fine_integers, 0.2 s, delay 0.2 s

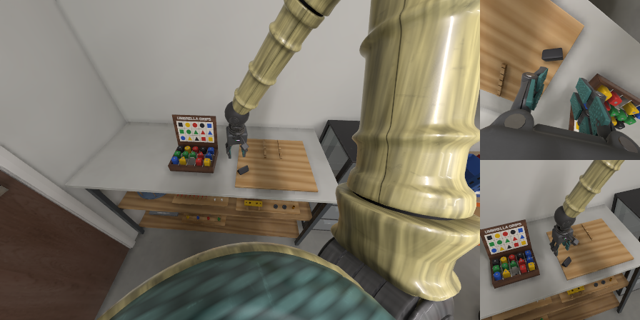R 637 -243 148, 20 -6 -98, 26 97 0, 54. Base. Head -24 46. Camera 124 -33 661, 64 -28 -72, -41 -91 0
63698,-24276,14820,3785,29121,-449,5421,0,0,0,-4183,7987

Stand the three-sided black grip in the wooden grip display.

63593,-24947,14339,-734,28992,87,5422,1,2,1,-4176,7986
